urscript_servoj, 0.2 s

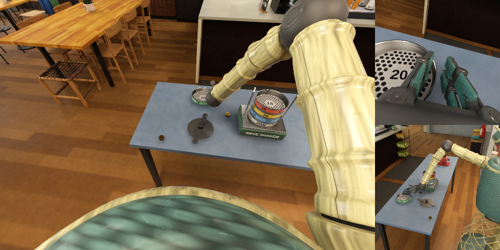R joints 114 -5 21 91 30 43 148, 949 11 56, 86 0 -52, 0 -100 -1, 26. Torso joints 657. Base. Camera 126 16 701, 62 13 -77, 21 -98 0
servoj([1.9810, -0.0798, 0.3741, 1.5840, 0.5245, 0.7441, 2.5852])
rq_move(197)
set_torso([0.657])
set_base([0.000, 0.000, 0.0000])

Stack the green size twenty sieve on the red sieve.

servoj([1.9645, -0.0777, 0.3750, 1.5737, 0.5137, 0.7508, 2.5869])
set_base([0.000, 0.000, -0.0003])
